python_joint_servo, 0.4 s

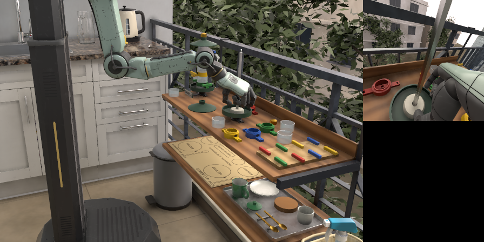R joints 17 2 101 7 -61 24, 616 -98 72, 21 30 -93, 83 -56 0, 39, tips 19 16 140, 20 96 141, 8 52 89, -13 49 79. Torso joints 711. Base. Camera 78 -1511 570, 19 91 -36, 98 -20 1
arm.servo_j([0.293, 0.036, 1.755, 0.115, -1.065, 0.413])
arm.gripper.move(0.039)
arm.move_thumb(0.019, 0.016, 0.140)
arm.move_index(0.020, 0.096, 0.141)
arm.move_middle(0.008, 0.052, 0.089)
arm.move_ring(-0.013, 0.049, 0.079)
torso.move(0.711)
base.move(0.000, 0.000, 0.000)

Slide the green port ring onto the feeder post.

arm.servo_j([0.422, 0.168, 1.639, 0.226, -1.099, 0.268])
arm.move_index(0.019, 0.096, 0.141)
arm.move_ring(-0.013, 0.049, 0.080)
